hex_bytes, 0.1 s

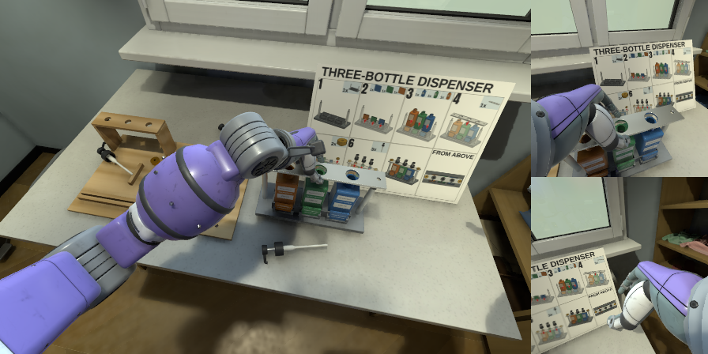R 465 330 237, -42 78 47, 74 0 68, 31, tips 15 15 124, 15 78 125, 6 43 74, -10 40 66. L 113 405 312, 51 85 -9, -18 1 -98, 22, tips 14 -22 124, 15 -73 125, 6 -45 63, -10 -43 56. Base. Head 3 54. Camera 573, 0 81 58, 100 0 0

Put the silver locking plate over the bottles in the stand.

800800800800800800AF58008008008008008008008008008008008007FB7FE80F800800800ECF800800800800800800800800800800800800800800800800800
